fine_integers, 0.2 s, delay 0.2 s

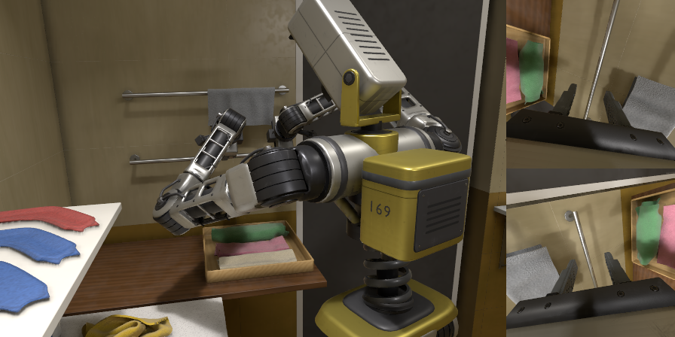R 517 -78 372, 83 -26 -49, -46 17 -87, 51. L 573 82 374, 84 -25 -49, 46 -16 87, 51. Base. Camera -470 559 571, 85 -47 -23, -49 -87 -3
51675,-7759,37242,-13346,18573,-10666,5118,57343,8182,37416,17591,12837,7820,5107,0,0,0

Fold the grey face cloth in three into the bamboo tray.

53485,-8420,45409,-12838,17753,-11449,5118,59130,7626,45712,16767,12276,8291,5107,-12,-1,0
